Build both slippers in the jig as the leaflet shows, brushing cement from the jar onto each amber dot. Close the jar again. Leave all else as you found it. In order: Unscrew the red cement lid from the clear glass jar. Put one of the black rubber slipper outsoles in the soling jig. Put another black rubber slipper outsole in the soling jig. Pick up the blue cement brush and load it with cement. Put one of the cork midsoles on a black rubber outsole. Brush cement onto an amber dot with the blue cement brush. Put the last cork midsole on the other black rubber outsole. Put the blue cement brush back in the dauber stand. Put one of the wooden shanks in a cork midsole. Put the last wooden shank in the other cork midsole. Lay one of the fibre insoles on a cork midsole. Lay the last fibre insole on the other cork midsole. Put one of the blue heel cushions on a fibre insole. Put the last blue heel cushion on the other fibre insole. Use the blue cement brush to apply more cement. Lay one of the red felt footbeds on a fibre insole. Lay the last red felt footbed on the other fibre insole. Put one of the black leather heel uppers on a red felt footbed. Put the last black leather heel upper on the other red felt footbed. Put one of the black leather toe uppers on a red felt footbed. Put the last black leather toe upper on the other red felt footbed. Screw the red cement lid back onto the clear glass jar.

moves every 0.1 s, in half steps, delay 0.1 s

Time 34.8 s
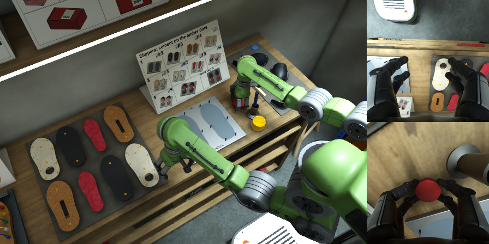C556 R565792472500600500517500401035t519475646i518526646m482526646r482475646e619721416 L493750371500600501414500449085t518551647i518450647m482450647r482550647e555716334

Rt500499500i500502500m500502500r500499500
Rt500496500i500504500m500504500r500496500
Rt499493500i500507500m500507500r500492500
Rt499493500i500508500m500508500r500491500
Rt500496500i500508500m500508500r500491500
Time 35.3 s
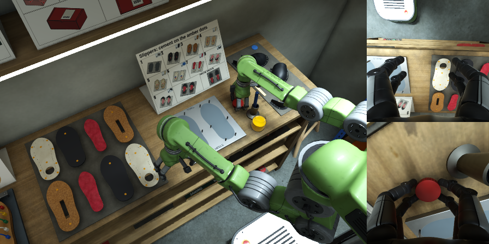C556 R565792472500600500517500401046t519468646i518531646m482531646r482470646e619721416 L493750371500600501414500449097t518557647i518444647m482444647r482556647e555716334

Rt500499500i500506500m500506500
R504492498r500495501 L493508508500498500500
R504482498m500503501r500497501 L480518520500496500500
R502468501i500499501m500499501r500501501 L464534535500492500500e464516527
R505460504500502500500i500497500m500497500r500504500 L451546545500490500500e456512533
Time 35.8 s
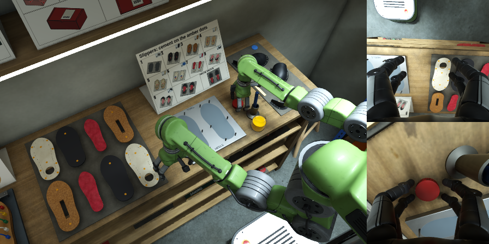C556 R566790471500600500517500401055t518466646i518537646m482538646r482462647e619721416 L490753373500600500415500447097t518557647i518444647m482444647r482556647e550718337

R519456524500508500500i500497500m500496500 L444552552502488501500e450508536
R538458551500514500500 L443552554500488503500
R555458571500518500500 L445552555500488503500
R567462579498522499500 L445550555502488504500
R573466578500524500500 L448548551503488503500
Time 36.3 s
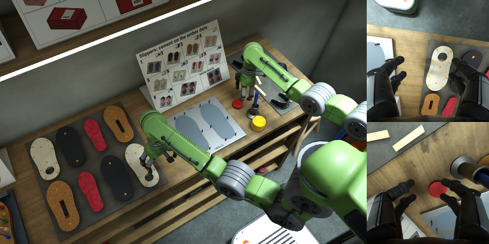C556 R574779483500600500506500400053t518466646i518535646m482534647r482465647e622715424 L474767387501600499421500439097t518557647i518443647m482444647r482556647e536720348

R576466574500526500500 L452544546503490503500
R582466568500528500500 L462536536502492504500
R586466563500530500500 L472526526502494504500
R592466553501532498500 L485514514
R595464542501534498500 L496502505
